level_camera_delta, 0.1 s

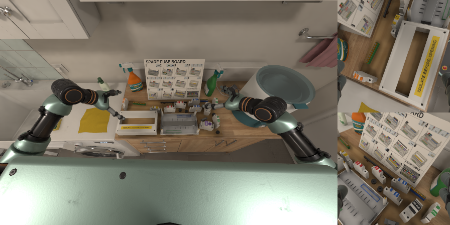R 234 468 351, -45 60 66, 74 -16 65, 126, tips 0 -73 146, 12 71 147, -12 71 147. L -259 503 326, 33 88 34, 29 25 -92, 126, tips 0 75 145, 12 -74 147, -12 -74 147. Base. Camera 760, 0 87 49, 100 0 0

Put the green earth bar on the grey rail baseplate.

R498523511494499494480t500511500i500489500m500489500 L500500500500500500500
